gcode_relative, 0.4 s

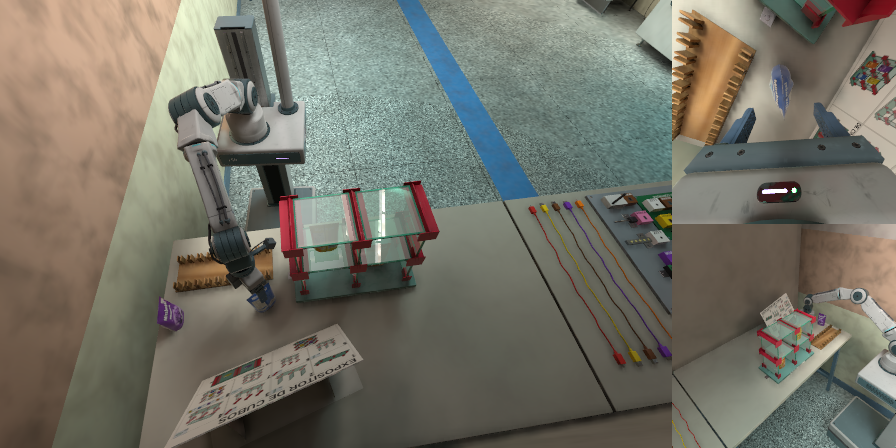R 730 90 1000, 9 -1 -100, 73 68 6, 84. Base. Camera 1039 323 1825, -53 1 -85, 4 100 -1

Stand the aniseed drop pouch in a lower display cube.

G91 G1 X-8.2 Y-24.8 Z29.7 A-4.6 B-17.9 C13.5 S101.5
